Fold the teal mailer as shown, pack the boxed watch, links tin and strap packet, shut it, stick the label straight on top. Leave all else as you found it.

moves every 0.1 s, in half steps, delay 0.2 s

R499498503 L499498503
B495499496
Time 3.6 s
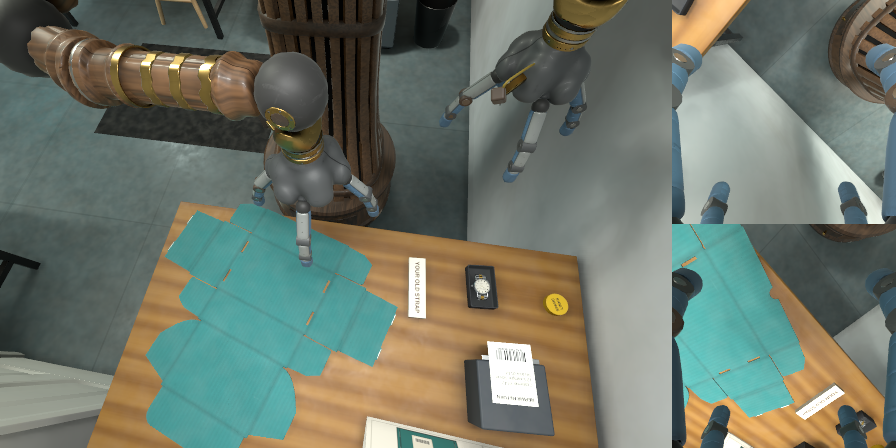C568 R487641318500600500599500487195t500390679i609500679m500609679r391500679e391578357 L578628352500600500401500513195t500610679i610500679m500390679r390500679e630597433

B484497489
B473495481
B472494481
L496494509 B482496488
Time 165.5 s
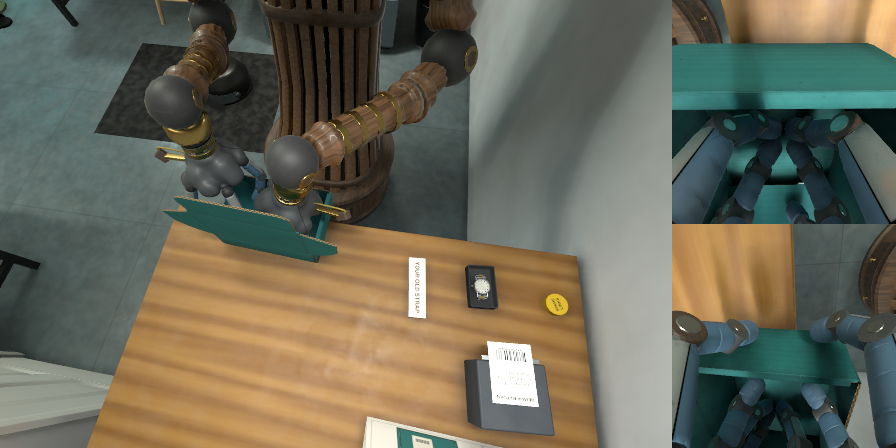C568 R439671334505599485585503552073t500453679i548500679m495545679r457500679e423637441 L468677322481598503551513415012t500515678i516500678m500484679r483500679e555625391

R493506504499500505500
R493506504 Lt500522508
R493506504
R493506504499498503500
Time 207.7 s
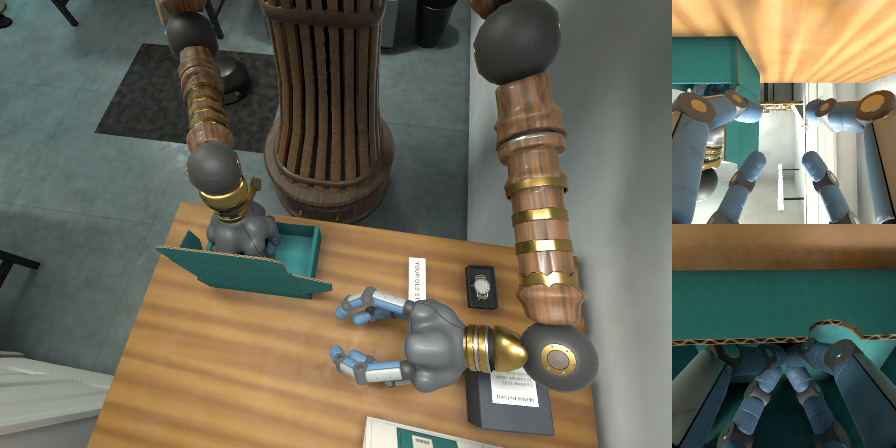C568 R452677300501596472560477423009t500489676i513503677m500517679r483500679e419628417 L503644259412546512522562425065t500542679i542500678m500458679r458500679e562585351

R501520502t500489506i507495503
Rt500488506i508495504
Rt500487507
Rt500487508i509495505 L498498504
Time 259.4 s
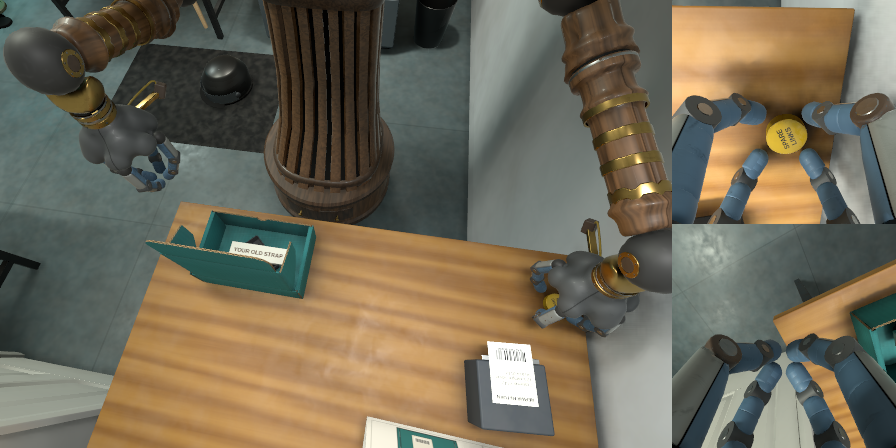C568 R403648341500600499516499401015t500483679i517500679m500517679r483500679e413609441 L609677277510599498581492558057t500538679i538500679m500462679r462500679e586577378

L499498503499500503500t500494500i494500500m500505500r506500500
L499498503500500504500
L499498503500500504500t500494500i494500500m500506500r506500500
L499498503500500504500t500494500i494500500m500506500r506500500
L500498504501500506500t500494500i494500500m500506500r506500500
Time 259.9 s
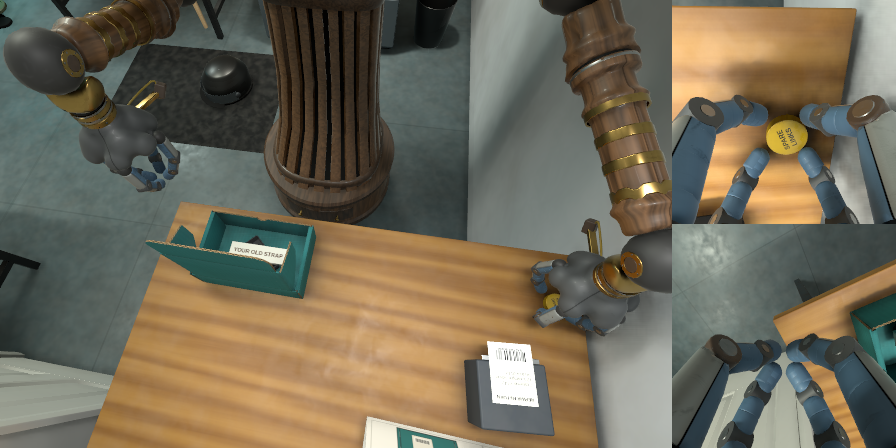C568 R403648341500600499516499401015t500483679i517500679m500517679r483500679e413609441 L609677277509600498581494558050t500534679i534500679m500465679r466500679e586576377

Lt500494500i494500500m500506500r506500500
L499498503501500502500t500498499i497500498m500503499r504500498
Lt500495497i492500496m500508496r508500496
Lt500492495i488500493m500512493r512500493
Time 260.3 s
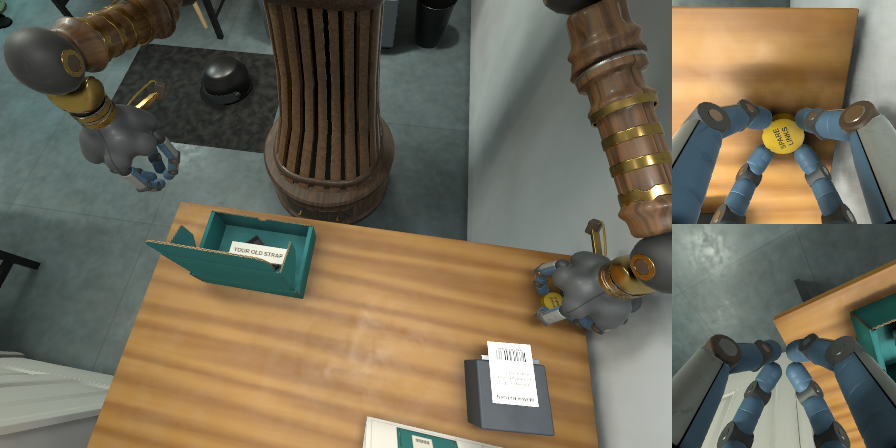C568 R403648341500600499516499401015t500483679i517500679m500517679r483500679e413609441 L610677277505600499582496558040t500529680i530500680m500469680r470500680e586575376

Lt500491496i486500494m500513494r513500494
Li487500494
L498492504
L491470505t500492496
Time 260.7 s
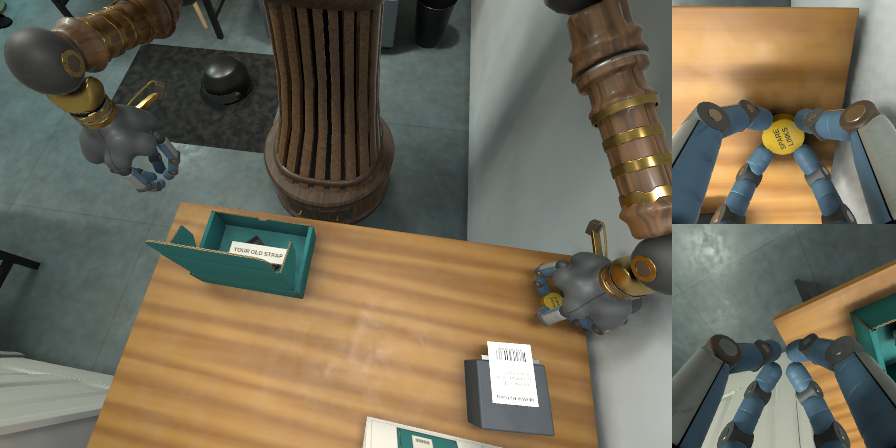C568 R403648341500600499516499401015t500483679i517500679m500517679r483500679e413609441 L610677277505600500582496558038t500528679i529500679m500470679r471500679e586574375

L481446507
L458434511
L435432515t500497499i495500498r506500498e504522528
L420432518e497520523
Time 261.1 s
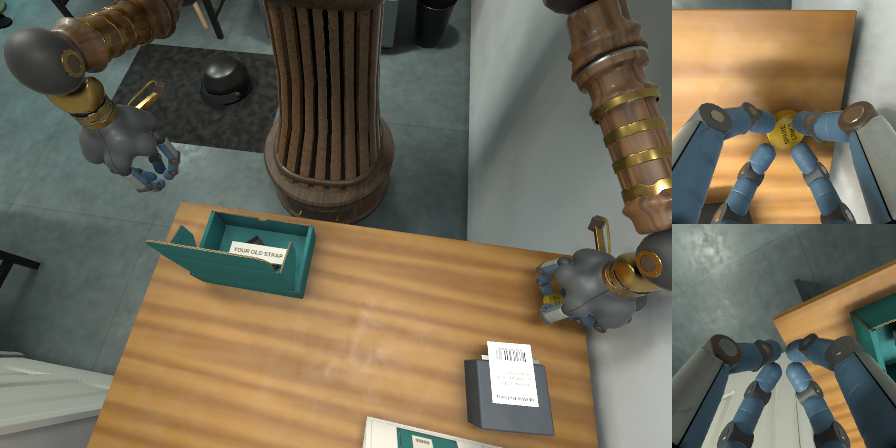C568 R403648341500600500516500401015t500483679i517500679m500517679r483500679e413609441 L608672277505600499582496558025t500523676i521500675m500478676r479500676e588577379

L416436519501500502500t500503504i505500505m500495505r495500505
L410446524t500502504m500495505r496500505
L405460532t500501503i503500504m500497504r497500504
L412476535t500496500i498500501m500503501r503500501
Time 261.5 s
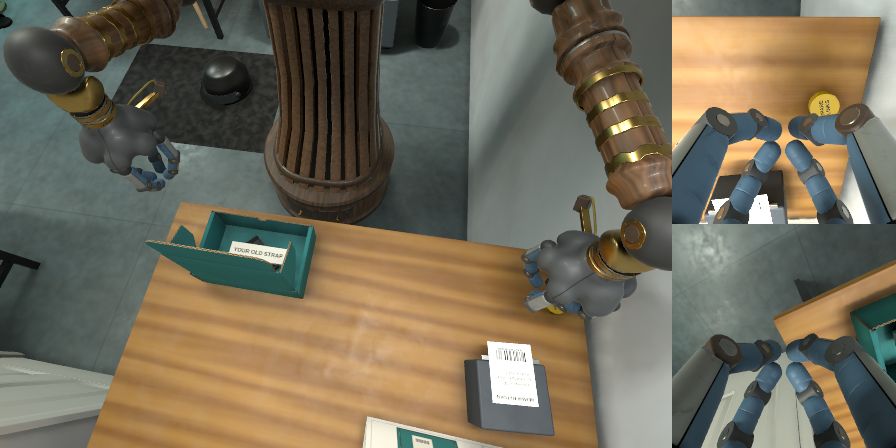C568 R403648341500600499516499401015t500483679i517500679m500517679r483500679e413609441 L592657280505600499582497558020t500520676i517500675m500481675r483500675e587583386

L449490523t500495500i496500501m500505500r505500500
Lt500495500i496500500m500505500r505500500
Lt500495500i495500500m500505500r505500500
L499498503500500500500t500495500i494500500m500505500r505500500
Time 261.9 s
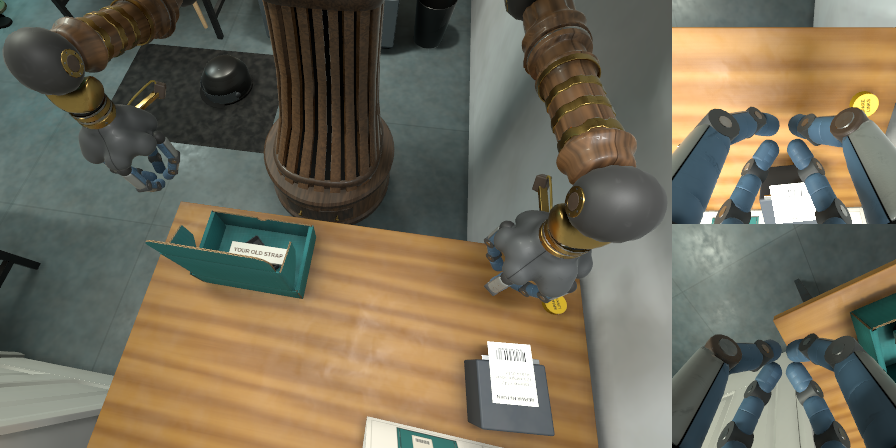C568 R403648341500600499516499401015t500483679i517500679m500517679r483500679e413609441 L575652286505600499582497558020t500519679i520500679m500480679r482500679e582589391

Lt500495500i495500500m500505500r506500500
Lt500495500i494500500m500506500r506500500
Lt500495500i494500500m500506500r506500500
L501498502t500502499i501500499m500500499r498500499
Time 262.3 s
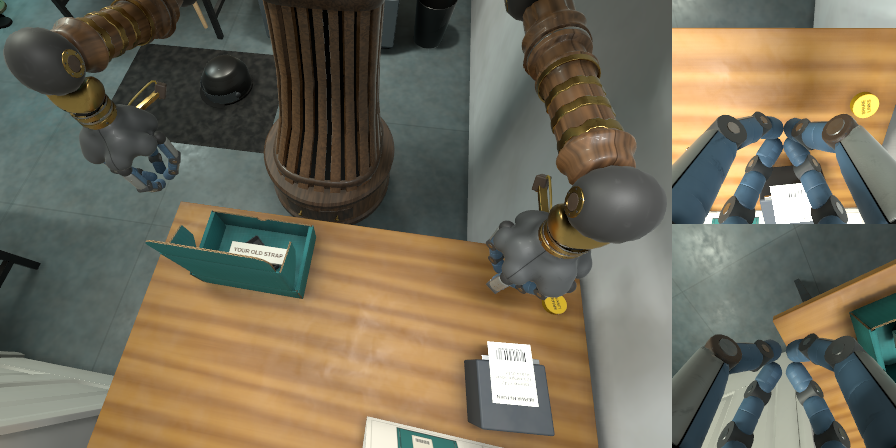C568 R404648341500600499516499401015t500483679i517500679m500517679r483500679e413609441 L576652286505600499582497558008t500513679i514500679m500485679r487500679e582589391

L520508495499500498500t500509500i507500498m500493498r492500498
L546518487498500497500t500510498i515500499m500487499r486500498
L566528482499500494500t500516500i517500500m500483500r482500500
L578532478499500494500t500518500i519500501m500481501r480500501
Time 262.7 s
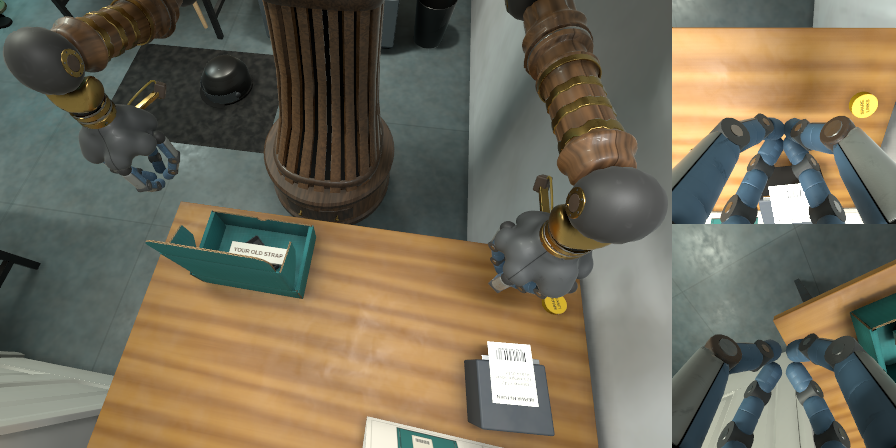C568 R403648341500600499516499401015t500483679i517500679m500517679r483500679e413609441 L577653286505600499582496558009t500514679i514500679m500486679r487500679e582588391

L582534478499500494500t500515500i514500500m500485500r485500500
L584534477499500494500t500509500
L571538482
L557542487i502500500
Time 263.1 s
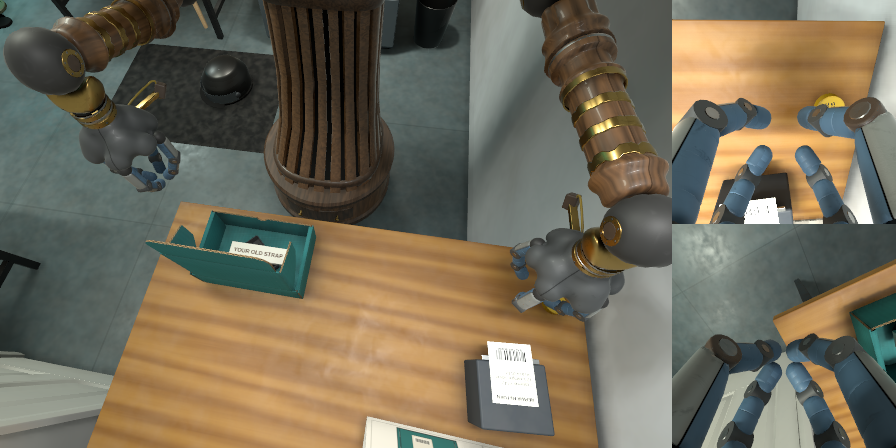C568 R404648341500600499516499401015t500483679i517500679m500517679r483500679e413609441 L596662280509600499581493558052t500536679i535500679m500465679r465500679e587582384

L540544493
L521542497
L508538502498500501500
L502532503
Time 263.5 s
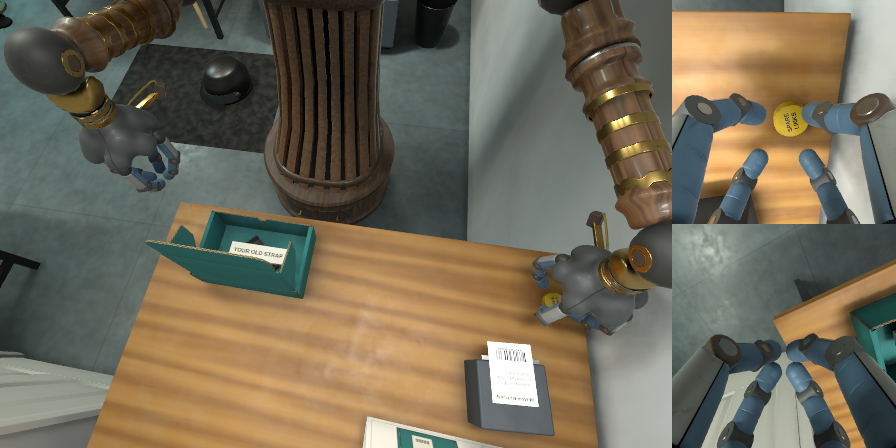C568 R403648341500600499516499401015t500483679i517500679m500517679r483500679e413609441 L607670277510600499581492558056t500538679i538500679m500462679r463500678e587578379

L499518503498500501500
hold
L498500504
hold
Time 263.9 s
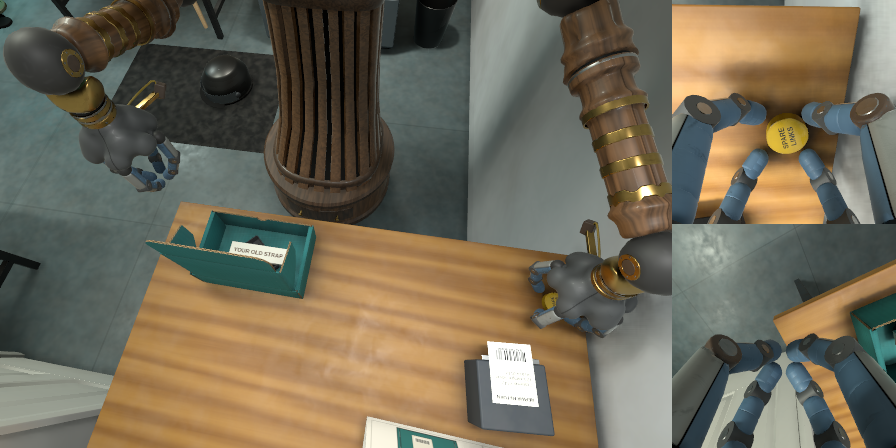C568 R403648341500600499516499401015t500483679i517500679m500517679r483500679e413609441 L609678277509600499581493558056t500538679i538500679m501462678r463500678e585576377

Lm499499501
L493500504501500502500
L489502504501500506500i501500501
L487502505501500506500
L485502506501500506500i502499501
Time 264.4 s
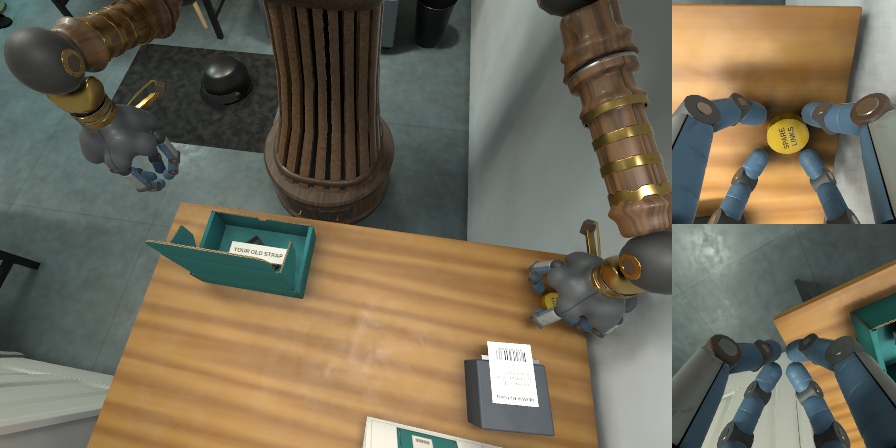C568 R403648341500600499516499401015t500483679i517500679m500517679r483500679e413609441 L609678277508600499581494558055t500538679i537500678m500463678r463500678e585576376

L483502507502500508500m501497501
L486504508501500506500m501496501
L494506506500500504500i503499502
L500508504i504499502m502495502
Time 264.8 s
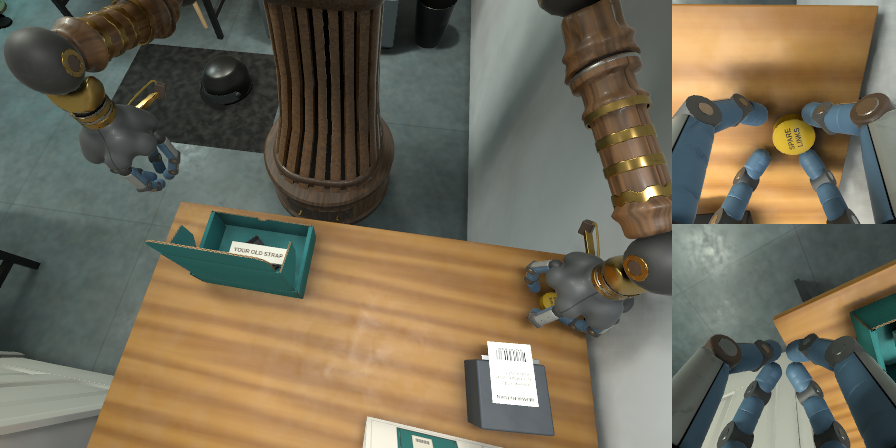C568 R403648341500600499516499401015t500483679i517500679m500517679r483500679e413609441 L606678278502600500582498558054t500538679i536501678m499464678r463500679e585575376

L500510504i504499502
Lr499501501
hold
Li504499502m501496502
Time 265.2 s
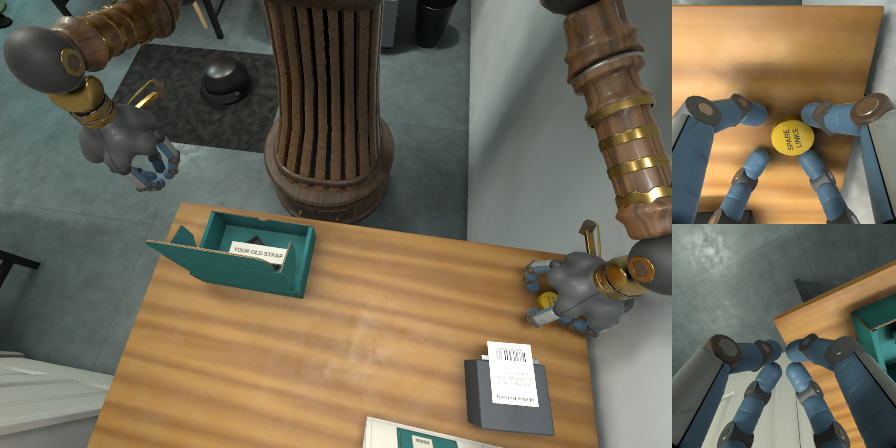C568 R403648342500600499516499401015t500483679i517500679m500517679r483500679e413609441 L606678278500600500582500558055t500537679i537500679m500463678r463499678e585574374

Lt500499500i500499501m500499501r501501500
Lt500496500i496500500m500504500r504501500
Li495500500
Lt500496500m500505500r504500500
Lt500496500i495500500m500504500r504500500
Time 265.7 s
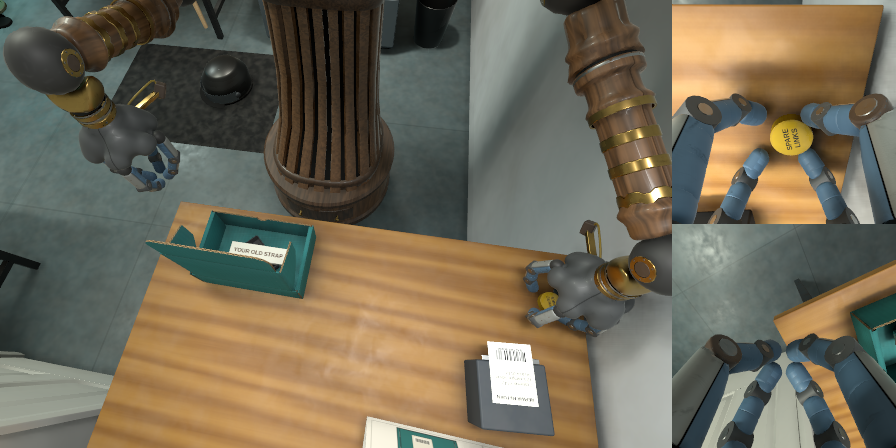C568 R403648341500600499516499401015t500483679i517500679m500517679r483500679e413609441 L606678277500600500582500558052t500536679i536500679m500464679r465500679e585574374

Lt500496500i496500500m500504500r504500500
Lt500496500i496500500m500504500r504500500
Lt500496500i496500500m500504500r504500500
Lt500495500i501500500m500504500r499500500
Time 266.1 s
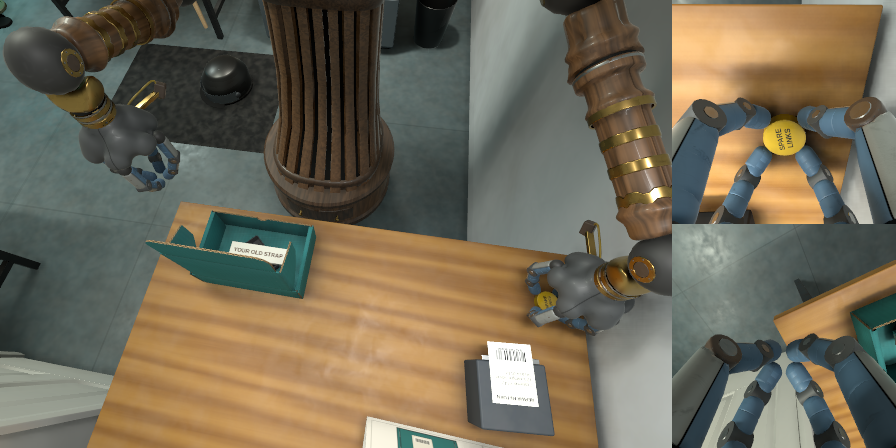C568 R403648341500600499516499401015t500483679i517500679m500517679r483500679e413609441 L606678277500600500582500558044t500532679i531500679m500468678r469500679e585574374

Lt500499499i498500499m500501499r502500499
Lt500496498i493500497m500506497r507500497
Lt500493496i488500495m500511495r513500495
Lt500491496i487500494m500513494r513500494
Li488500495m500512495
Lr512500495
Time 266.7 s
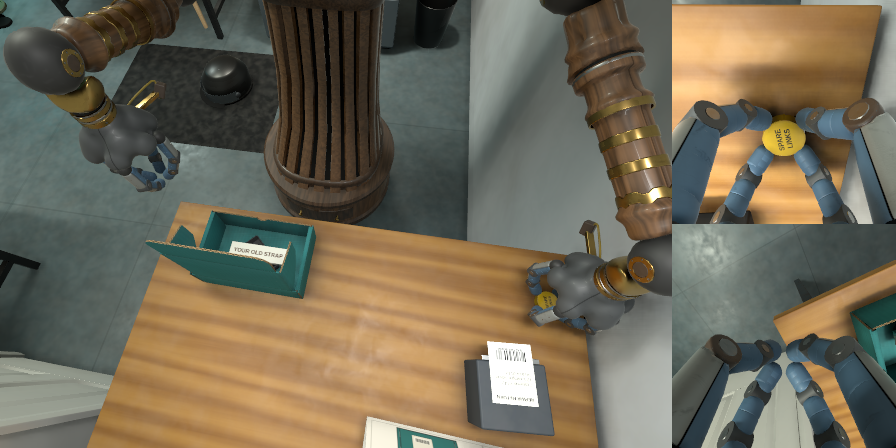C568 R403648341500600499516499401015t500483679i517500679m500517679r483500679e413609441 L606678277501600500582499558039t500530678i530500678m500471678r471500678e585574374

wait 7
L496498505
L494488506
L494474506
L491462505
L473448509e513508518
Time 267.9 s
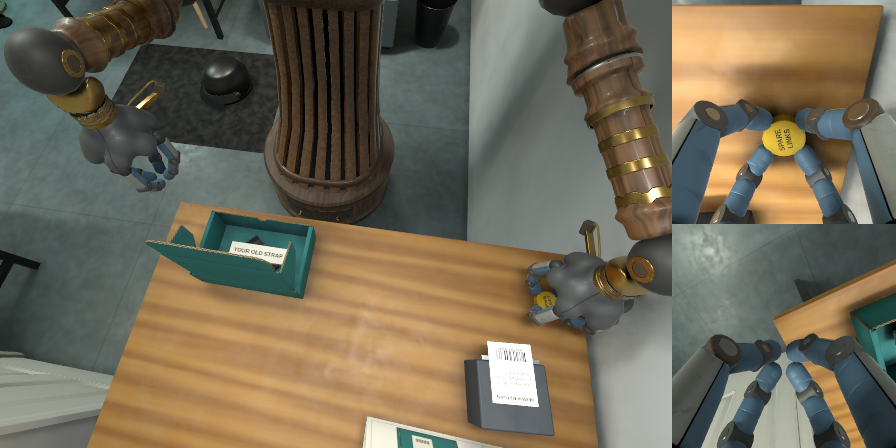C568 R403648341500600500516500401015t500483679i517500679m500517679r483500679e413609441 L606678278500600500582500558039t500530678i529500678m500471678r471500678e585575375

L452438514
L433434516
L418436515
L413440521
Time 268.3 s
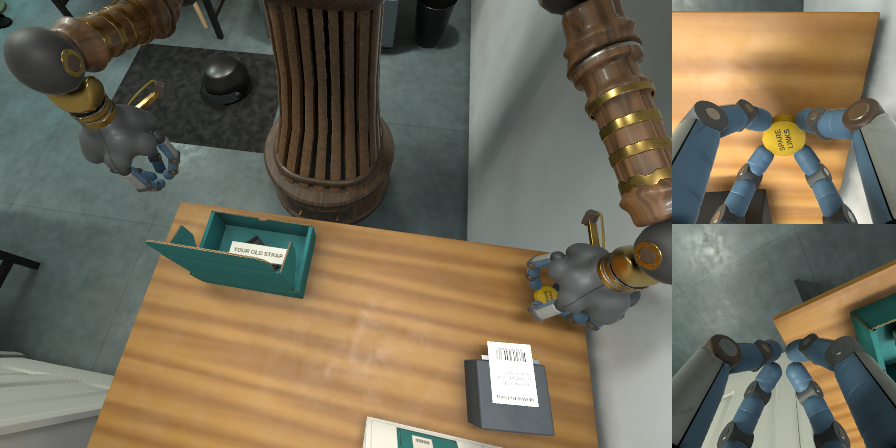C568 R403648341500600499516499401015t500483679i517500679m500517679r483500679e413609441 L600668279501600500582500558039t500530678i529500678m500471678r471500678e588579382

L408448525
L404464535i488501495
L401480541501502502500
L400492547
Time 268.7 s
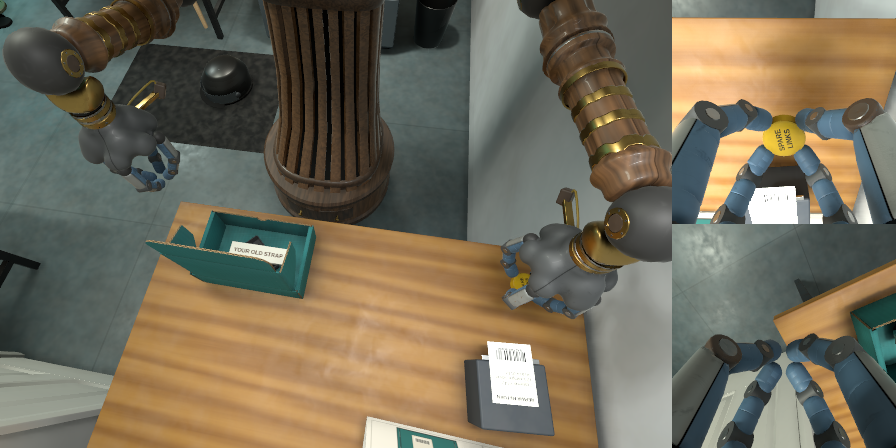C568 R403648341500600500516500401015t500483679i517500679m500517679r483500679e413609441 L582655283501600499582500558039t500530678i529500678m500471678r471500678e584586388

L402498550e467528524
L402500550
L404500549
L404500549
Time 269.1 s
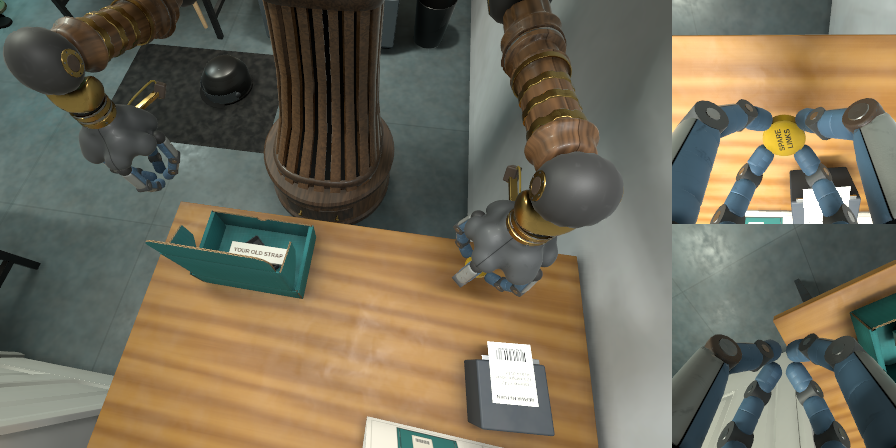C568 R403648341500600500516500401015t500483679i517500679m500517679r483500679e413609441 L561652292500600499582500557039t500530678i529500678m500471678r471500678e577594396

L404498549
L404498549
L404500549e467514515
L404500549
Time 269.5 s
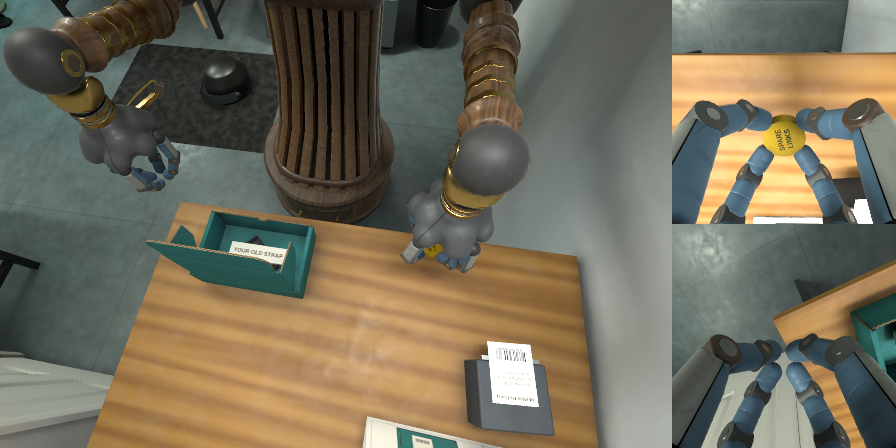C568 R403648341500600500516499401015t500483679i517500679m500517679r483500679e413609441 L540652302500600499582500557039t500530678i529500678m500471678r471500678e567600402

L404498546
L401500541
L400500535
L398498527
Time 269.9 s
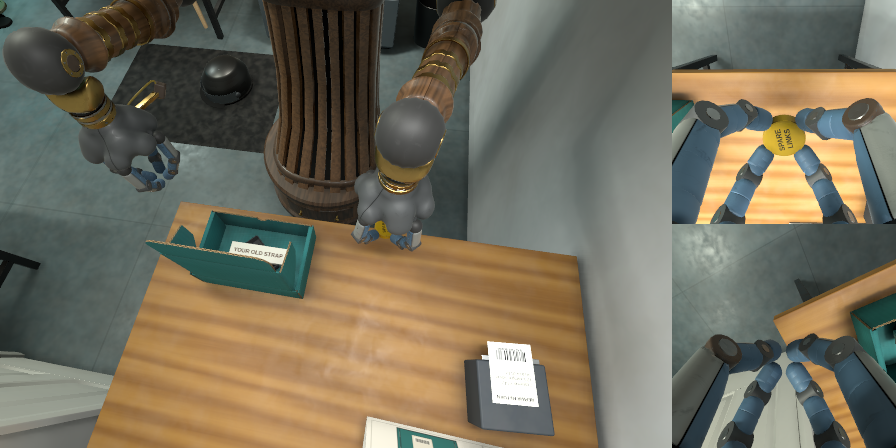C568 R403648341500600499516499401015t500483679i517500679m500517679r483500679e413609441 L519652312500600499582500557039t500530678i529500678m500471678r471500678e559604407

L396498523501502502500
L396498521e478488462
L396498521
L396498521
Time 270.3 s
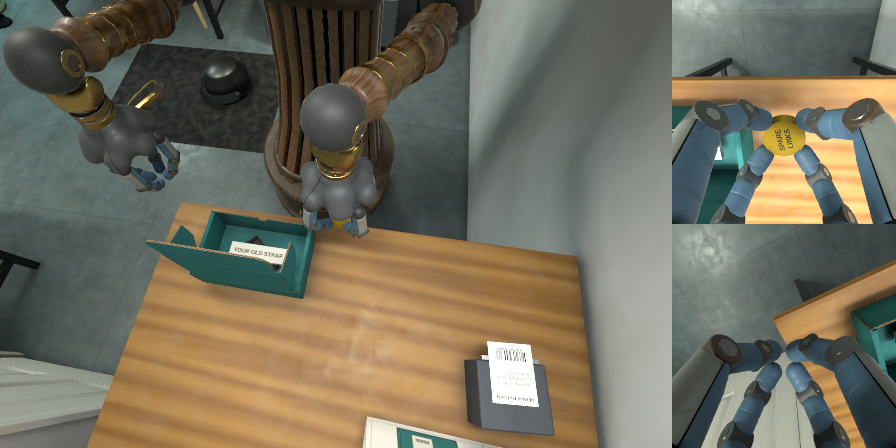C568 R403648341500600499516499401015t500483679i517500679m500517679r483500679e413609441 L496652318500600500582500557039t500530678i529500678m500471678r471500678e552604404

L396498521
L399500513
L402500499
L424502461
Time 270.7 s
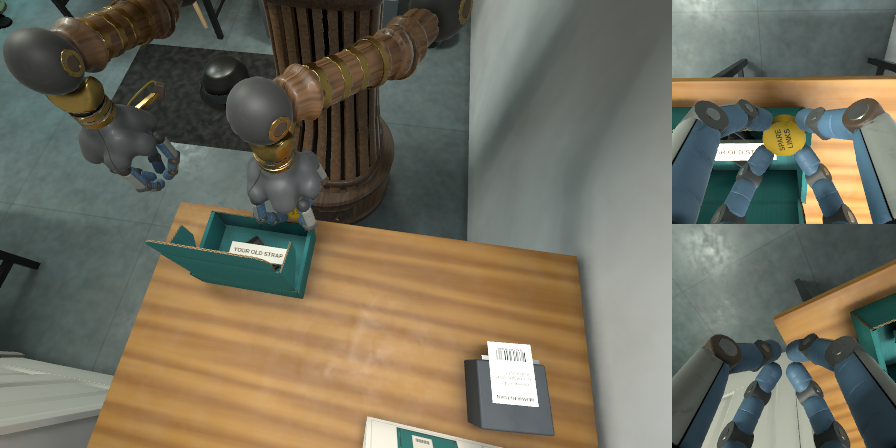C568 R403648341500600499516499401015t500483679i517500679m500517679r483500679e413609441 L473652322500600500582499557039t500530678i529500678m500471678r471500678e545601396

L449506423
L467506415e465444423
L475504429e469450439
L490500459
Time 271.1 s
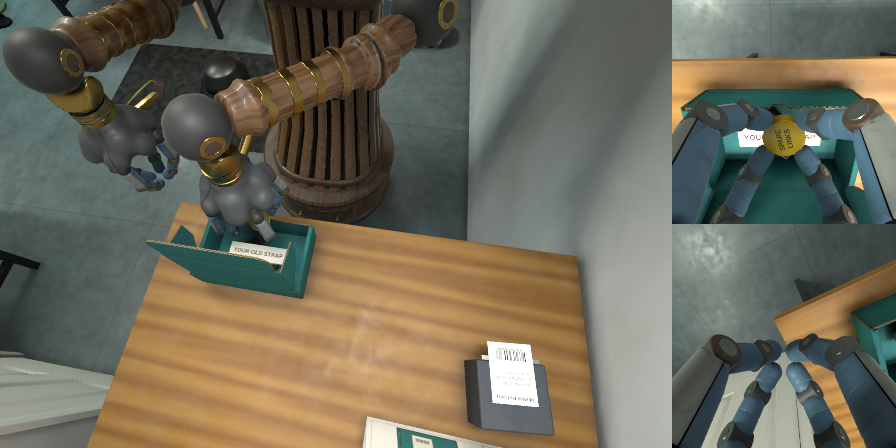C568 R403648341500600499516499401015t500483679i517500679m500517679r483500679e413609441 L456654315501600501582499557039t500530678i529500678m500471678r471500678e535592381

L500498488
hold
hold
hold
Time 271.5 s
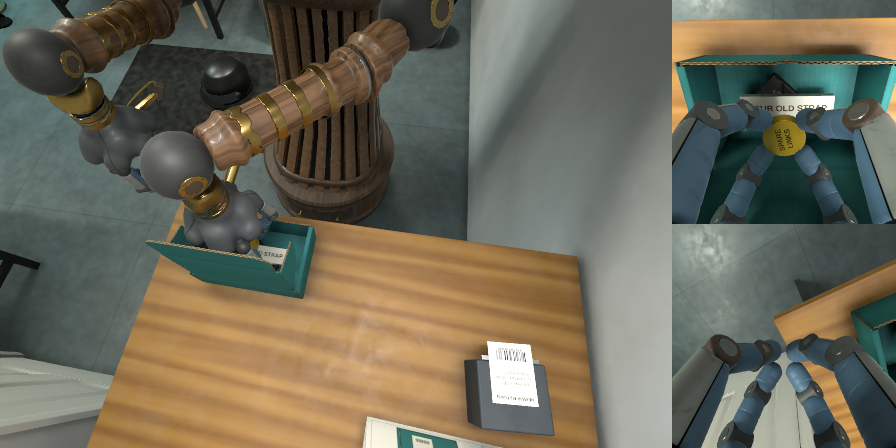C568 R403648341500600499516499401015t500483679i517500679m500517679r483500679e414609441 L452655305500600501583499556039t500530678i529500678m500471678r471500678e531586374

hold
hold
L506500499
L506500499
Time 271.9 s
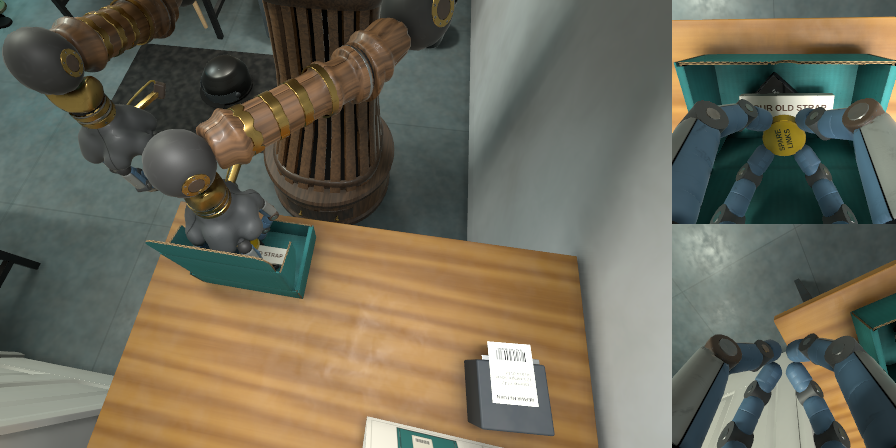C568 R403648341500600499516499401015t500483679i517500679m500517679r483500679e413609441 L452654305500600500583500556039t500530678i529500678m500471678r471500678e531586374

hold
hold
L501524502
L501548502
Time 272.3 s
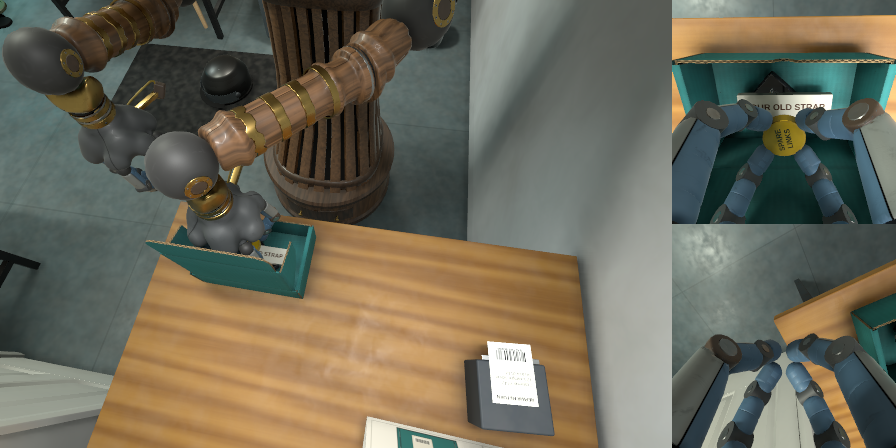C568 R403648341500600499516499401015t500483679i517500679m500517679r483500679e413609441 L453655304500600500583500556039t500530678i529500678m500471678r471500678e531586374

L502552503
L501542502
L502534503
L502526503
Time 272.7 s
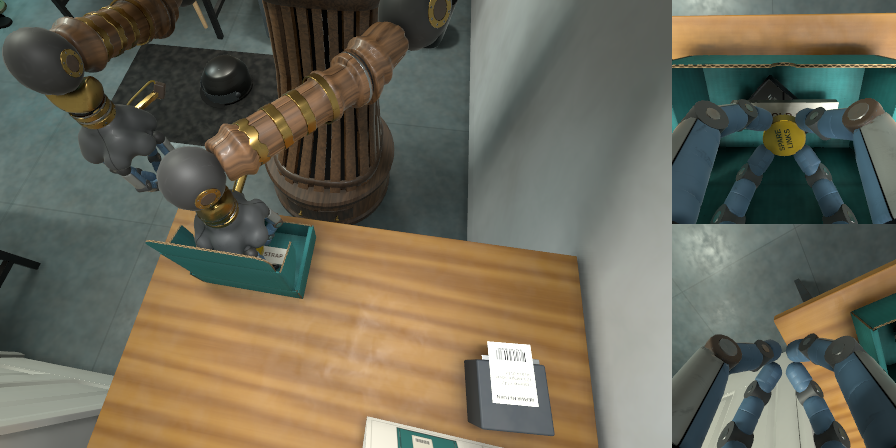C568 R403648341500600499516499401015t500483679i517500679m500517679r483500679e413609441 L453664304500600501582500557039t500530678i529500678m500471678r471500678e529587375

L501514502
hold
hold
hold
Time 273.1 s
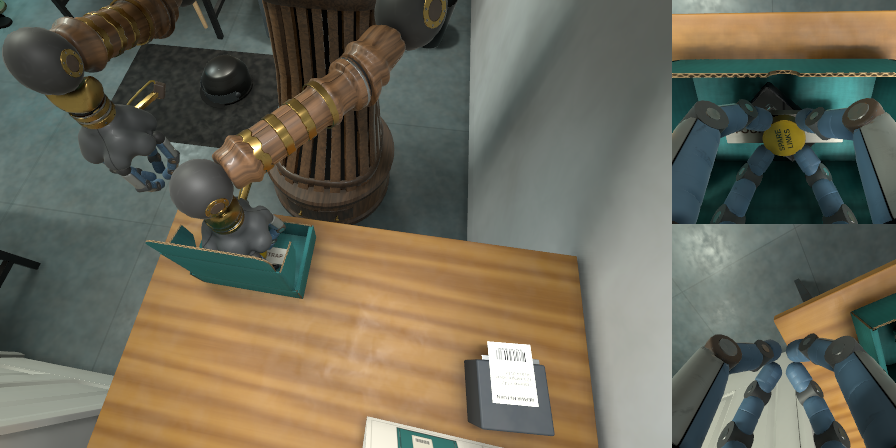C568 R403648341500600499516499401015t500483679i517500679m500517679r483500679e413609441 L453669304500600500583500556039t500530678i529500678m500471678r471500678e529587376

Li488502495
hold
L500496504
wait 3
Lt500503499i503500500m500497500r497500500
hold
Lt500504499
